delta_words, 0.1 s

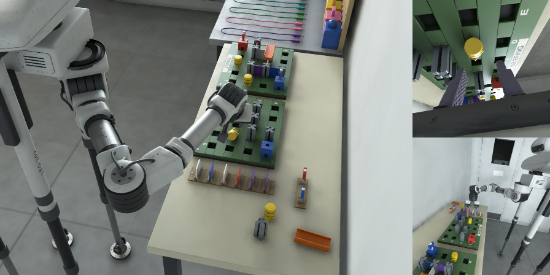R 75 902 1025, 4 84 53, -100 0 9, 48. Base. Camera 1807, 0 69 73, 100 0 0

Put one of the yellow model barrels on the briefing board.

R right 4 near 5 tipaway 6 cw 6 tipright 1 B500500500
